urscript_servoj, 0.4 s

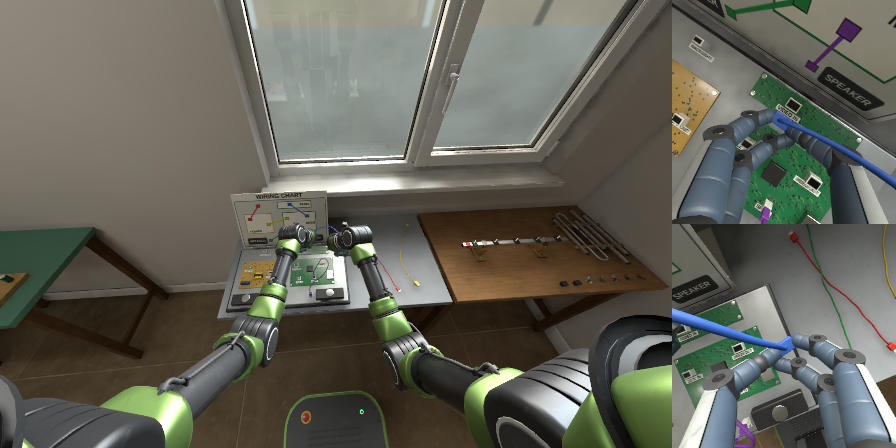R joints -14 16 92 22 -72 114, 638 -70 909, 33 -15 -93, -31 -95 5, 0, tips 0 -11 143, 12 16 147, -12 -6 140. L joints -12 26 66 18 -55 117, 714 100 850, 29 24 -93, 49 -87 -7, 0, tips 0 9 142, 12 -18 148, -12 6 141. Torso joints 664. Base. Camera 114 -6 1668, 67 -5 -74, -7 -100 0
servoj([-0.2517, 0.2708, 1.6086, 0.3924, -1.2570, 1.9908]) # right
rq_move(255) # right
set_thumb([0.000, -0.011, 0.143]) # right
set_index([0.012, 0.016, 0.147]) # right
set_middle([-0.012, -0.006, 0.140]) # right
servoj([-0.2077, 0.4553, 1.1595, 0.3217, -0.9604, 2.0398]) # left
rq_move(255) # left
set_thumb([0.000, 0.009, 0.142]) # left
set_index([0.012, -0.018, 0.148]) # left
set_middle([-0.012, 0.006, 0.141]) # left
set_torso([0.664])
set_base([0.000, 0.000, 0.0000])

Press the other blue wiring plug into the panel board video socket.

set_thumb([0.000, 0.009, 0.133]) # right
set_index([0.012, -0.018, 0.128]) # right
set_middle([-0.012, -0.014, 0.135]) # right
servoj([-0.2102, 0.4917, 1.0883, 0.3180, -0.9372, 2.0334]) # left
set_thumb([0.000, -0.015, 0.128]) # left
set_index([0.012, 0.014, 0.134]) # left
set_middle([-0.012, 0.015, 0.135]) # left
set_base([0.000, 0.000, 0.0001])
